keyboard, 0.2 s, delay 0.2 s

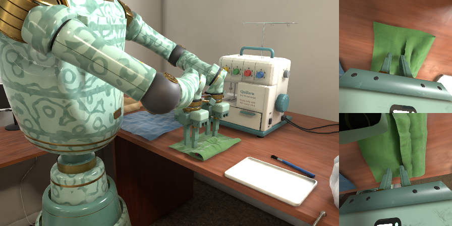R 74 386 866, 1 100 -2, 72 -2 -70, 22. L 156 385 956, -1 100 0, 72 1 -70, 22. Base. Camera 416, 0 31 95, 100 0 0

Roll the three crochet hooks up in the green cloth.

R> a7 r4 w5 L> a4 r5 w7
